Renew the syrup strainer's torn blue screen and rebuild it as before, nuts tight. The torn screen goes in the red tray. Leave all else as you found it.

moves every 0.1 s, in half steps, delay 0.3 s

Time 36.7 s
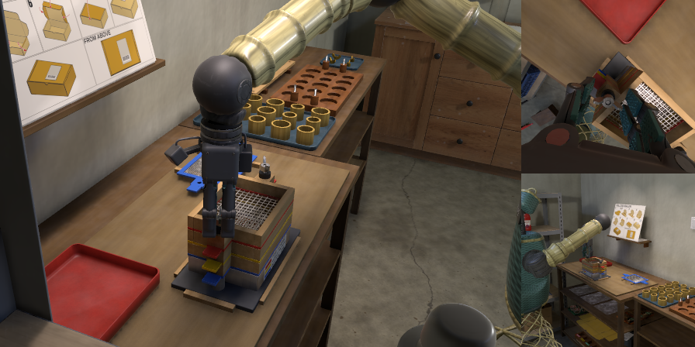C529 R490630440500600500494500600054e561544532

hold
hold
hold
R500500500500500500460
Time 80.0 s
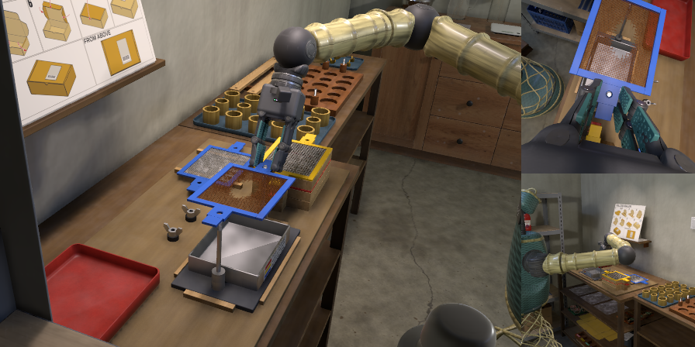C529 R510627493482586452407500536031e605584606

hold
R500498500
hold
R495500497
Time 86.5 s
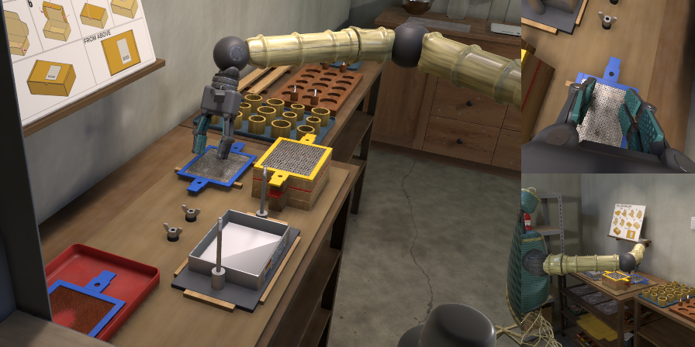C529 R479650548484589458407500536050e601596605

R532518588
R528522575
R520520555
R514514536
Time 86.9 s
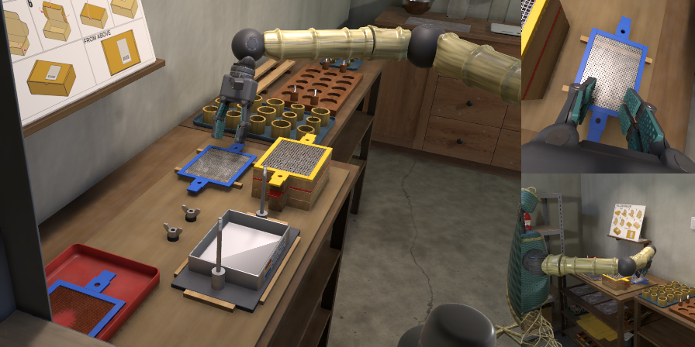C529 R488651572484589458406500535050e615598613

R506506516
hold
hold
R501516496
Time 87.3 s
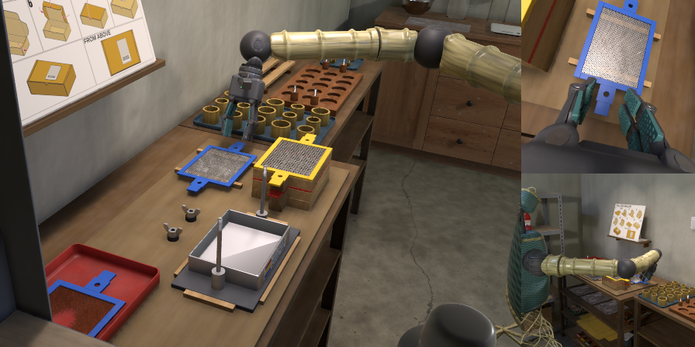C529 R492655583484589458406500535050e621599615

R501532496
R499534494e498520499
R498524496e498518499
R499512497e498514499
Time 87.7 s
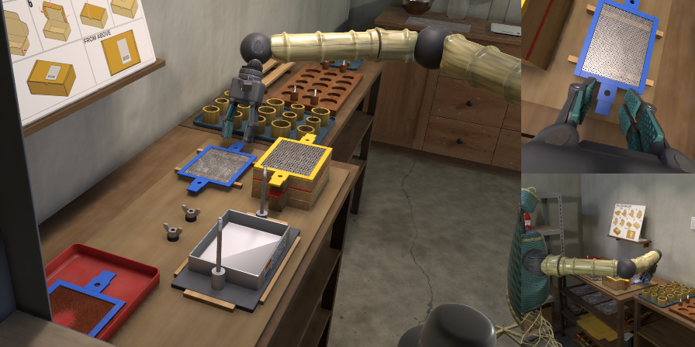C529 R492658583484589458406500535050e621599616

R501502498e500504500
hold
hold
R498498499500502500460
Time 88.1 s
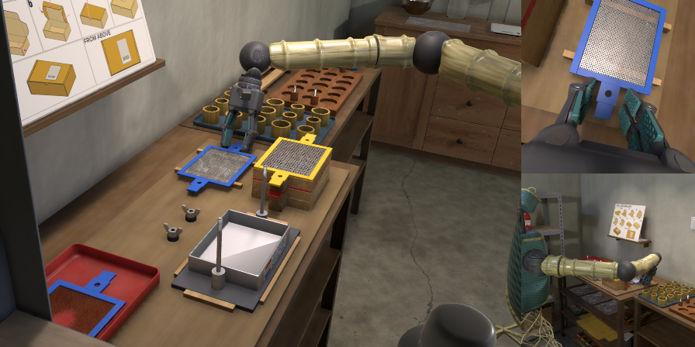C529 R492662583484589458406500535050e621603615

R501498498500500500460
R501498498500500500460
R500498500500500500462
hold
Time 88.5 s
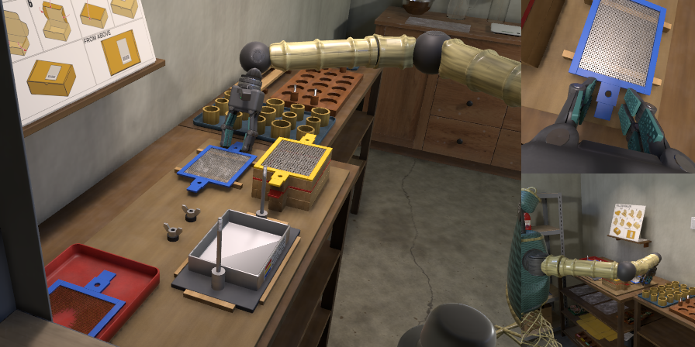C529 R492663583484589458407500536047e621602615

hold
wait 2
R499466497
R499430497
R500396500e502464501
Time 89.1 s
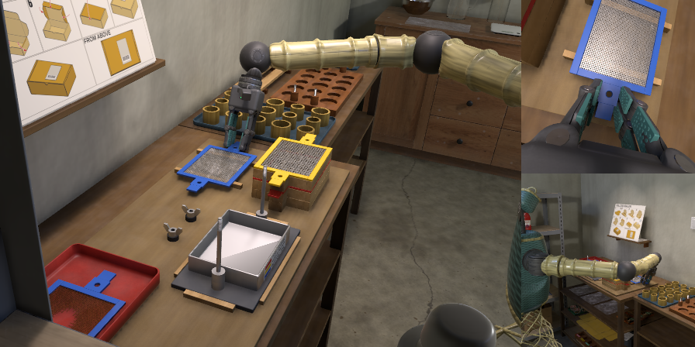C529 R492662583484589458407500536031e621602615

R501380498498500499500e498462499
R502382489e497458498
R503396475497498501500
R507418451
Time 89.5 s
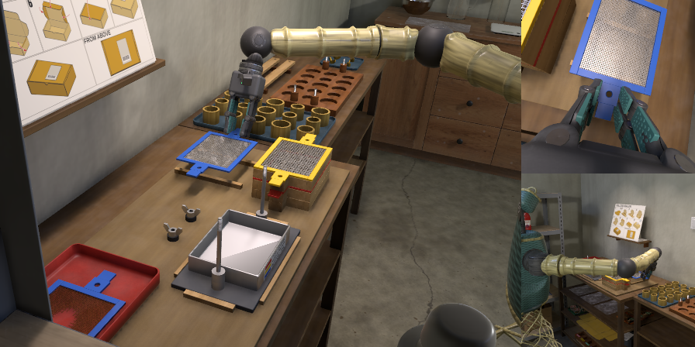C529 R492649583484589458407500536031e621597616

R514442430
R520466407e503486499
R523484389e497494498
R524494378e495494497
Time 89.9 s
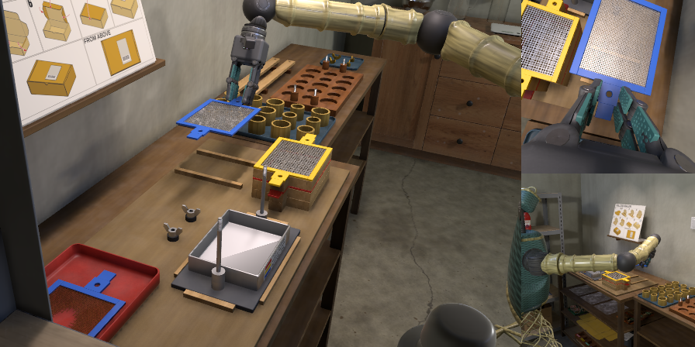C529 R493626577484589457406500535031e621588615

R524496373e486492493
R527498373e484492491
R527498373e475494487
R526498374e470492484
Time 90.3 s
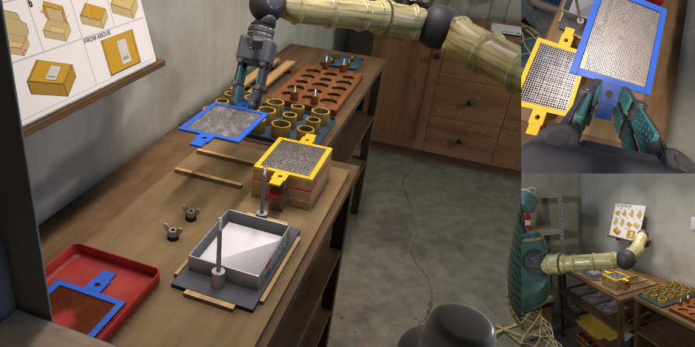C529 R497622554484589457406500535031e621585615

R525500372e465488481
R525498376e460488477
R526500382e458484473
R520504400e464490478
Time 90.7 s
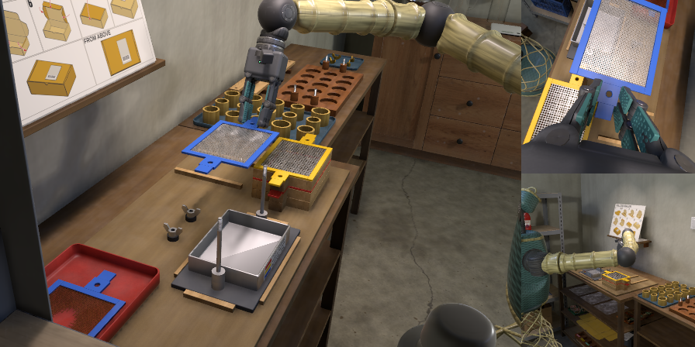C529 R503621526484589457406500535031e615583612

R516508421e468498480
R510510446
R508512467
R504506483
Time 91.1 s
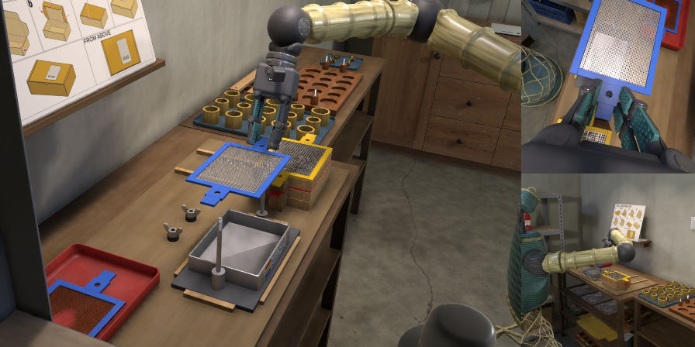C529 R508622501484589457406500535031e606579606

R501502496499502502500
hold
R500498500
hold
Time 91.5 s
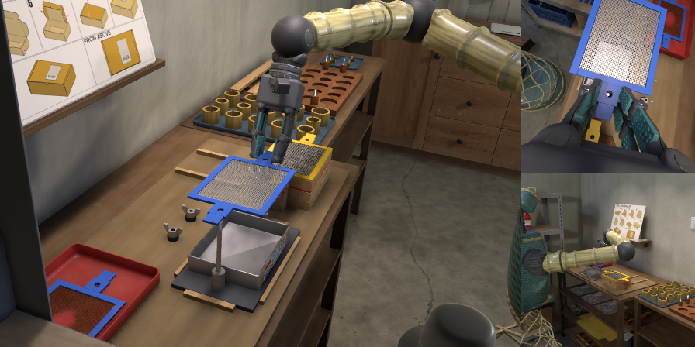C529 R510624492484589457406500535031e602579604

hold
R500506500e502512501
R502512501
R502516501501498498500
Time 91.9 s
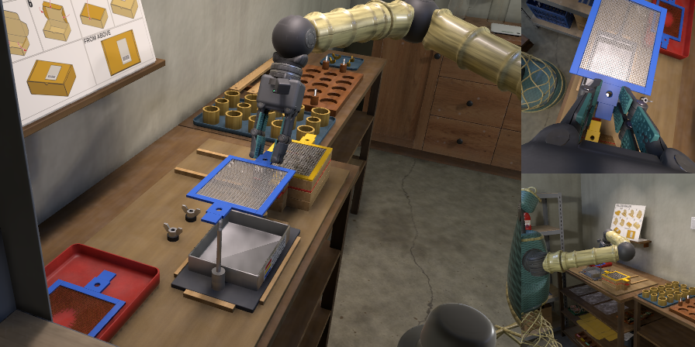C529 R510624492483589457407500536031e603579604

R500516500
R501530498
R500542500
R500558500e498530503
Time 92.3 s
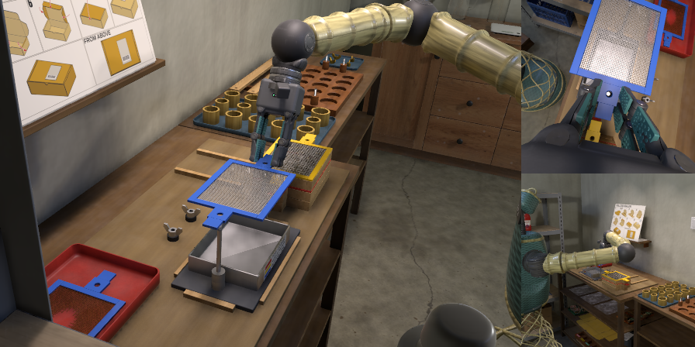C529 R510627493484589457406501535031e603581604

R501570498e498536503
R501576498e496536499
R500574500502500501500e496534499
R500558500e496530499
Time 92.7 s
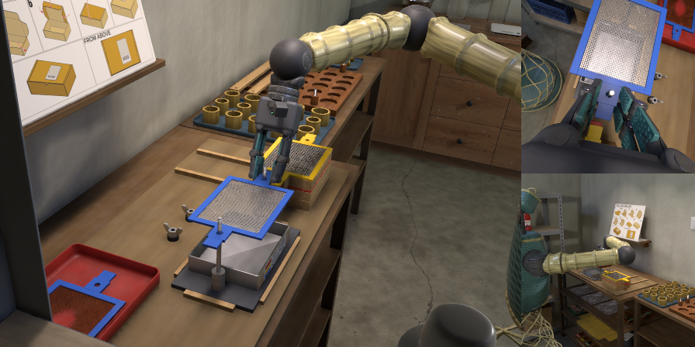C529 R510638493484589457406501535031e602585604

R501540498
R501522498
hold
hold
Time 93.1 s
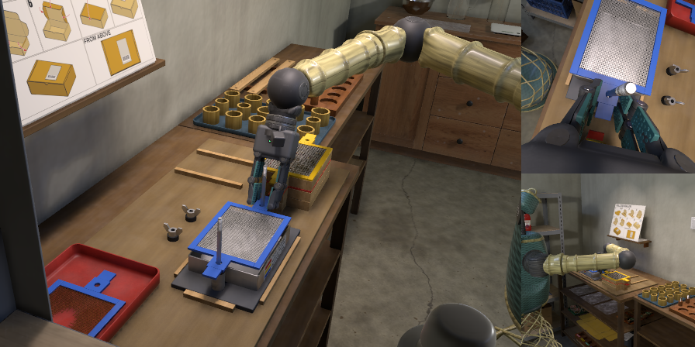C529 R510652493484589458406500535031e601592604

hold
R500498500500500500519
hold
hold
hold
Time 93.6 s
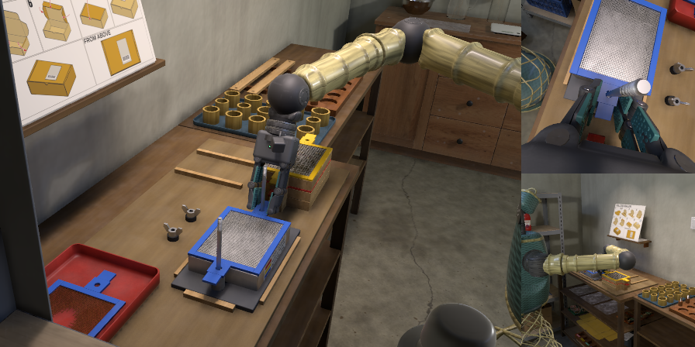C529 R510654493484589458406500535031e601593604

R502484501
R503458507
R505436513e516474509
R508424520e523476513
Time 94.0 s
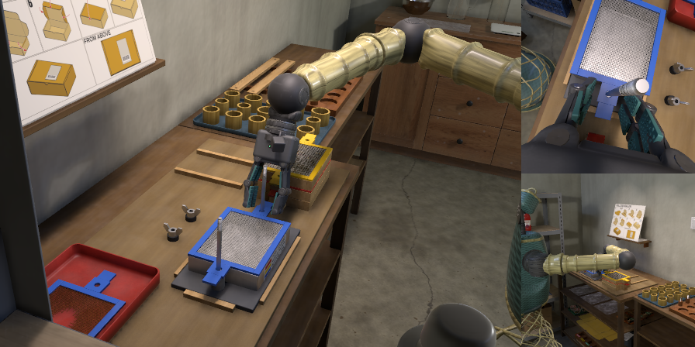C529 R510654493484589458406500535050e601593604

R515438542498500499500
R524460570
R535484594497500501500e581504544
R540492610e599520551
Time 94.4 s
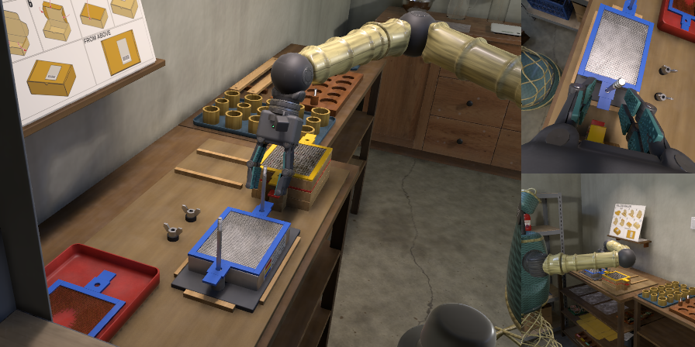C529 R511641496484589458406500535050e604588606

R544494616497500501500e602520546
R543494617e601514540
R543496614497500501500e597516533
R544496616e596514527
